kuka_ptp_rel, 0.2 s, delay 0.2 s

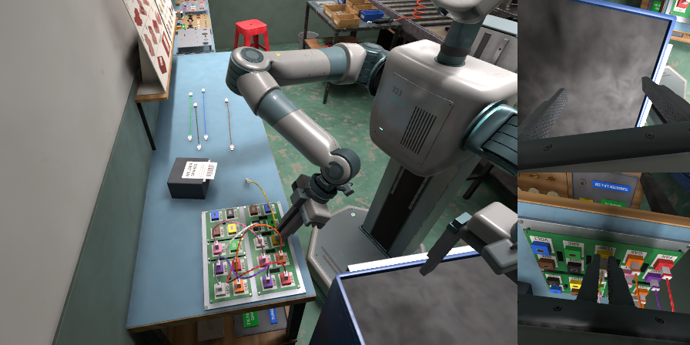R joints 101 4 -105 113 -109 90 -51, 549 41 851, 45 -15 -88, 32 95 0, 13. L joints 128 68 -101 117 -66 106 -130, 452 400 1063, 0 0 -100, 0 -100 0, 128. Torso joints 592. Base. Camera 805 403 1509, -33 -63 -70, -88 47 -1

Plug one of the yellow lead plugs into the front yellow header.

R: PTP_REL {A1 -0.67, A2 -0.06, A3 -0.60, A4 -0.28, A5 -0.80, A6 -0.36, A7 0.07}
R: GRIP(0.0)
L: PTP_REL {A1 -0.05, A2 -0.03, A3 -0.03, A4 -0.08, A5 -0.03, A6 -0.02, A7 -0.07}
